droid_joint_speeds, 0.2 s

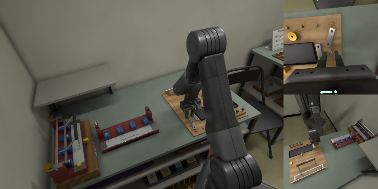R joints 44 45 97 0 38 -7, 341 -360 43, 0 0 -100, 59 81 0, 26. Torso joints 485. Base. Camera 107 386 851, 47 -62 -63, -84 -54 -10

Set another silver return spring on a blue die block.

[0.00, 0.12, 0.00, 0.00, -0.12, 0.00, 0.76, 0.000, 0.000, 0.000, 0.00]
